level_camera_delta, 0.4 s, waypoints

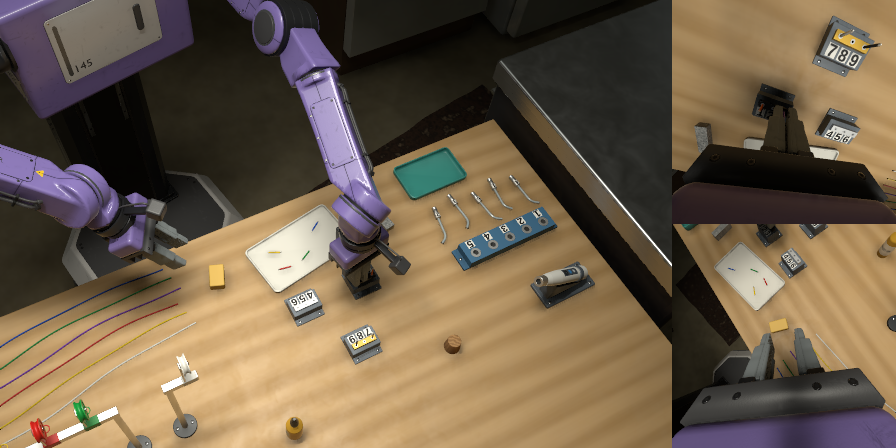R -215 1058 576, 58 82 2, 4 0 -100, 30. L 97 1146 586, 4 100 -5, -80 0 -60, 7. Camera 1199, 4 86 52, 100 -5 0

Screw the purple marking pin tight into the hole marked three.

R500500500500500500500 L500500500500469500493
